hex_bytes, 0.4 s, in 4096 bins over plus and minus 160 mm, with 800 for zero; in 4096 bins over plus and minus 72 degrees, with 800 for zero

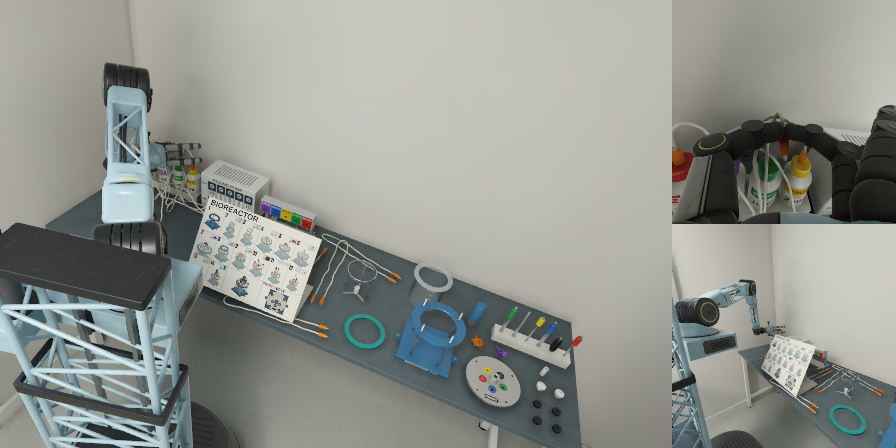R -482 982 1584, 48 10 87, 87 -17 -46, 0, tips 0 -13 159, 30 121 161, 0 9 160, -30 117 162. Base. Camera 2015, 11 62 78, 98 -17 0

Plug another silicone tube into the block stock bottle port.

63F7598CC81486A88CFFA800800800800800800800800800800800800800800800
